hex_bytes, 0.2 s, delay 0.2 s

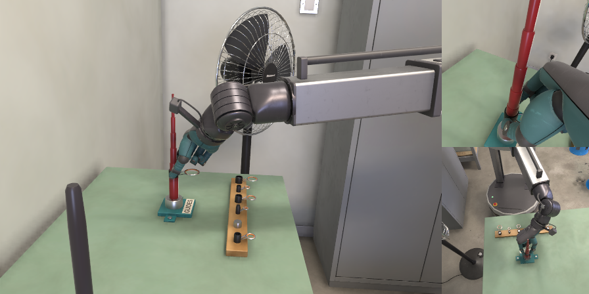R -91 307 738, -49 87 -2, -2 1 100, 4, tips 15 30 122, 15 66 123, 7 32 70, -8 29 65, -16 31 56. Camera 404, 1 32 95, 100 -3 0

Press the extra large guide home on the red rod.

800800800800800800DBD7FF80C8008008008008008198477F382683C7F080B85E
